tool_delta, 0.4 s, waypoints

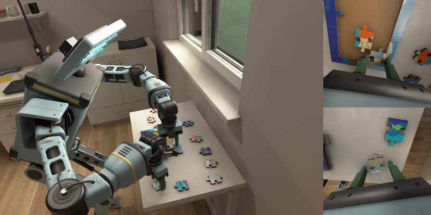R -82 718 563, 1 100 0, 52 -1 -86, 60. L -21 712 770, 0 100 -1, 98 0 20, 43. Base. Camera 743, -5 54 84, 100 9 0

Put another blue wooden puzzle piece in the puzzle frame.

R500500507500500500491 L500500507500500500493 B500500500
